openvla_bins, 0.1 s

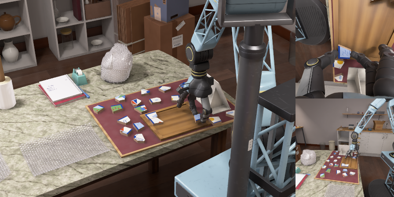R 207 63 1900, 5 87 50, -45 -43 79, 35, tips 0 -31 176, 30 106 171, 0 27 178, -30 106 171. Base. Camera 1878, -2 -85 -53

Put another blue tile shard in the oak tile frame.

128 130 129 128 128 128 35 128 128 128 128 128 128 128 128 128 128 128 128 128 128 128
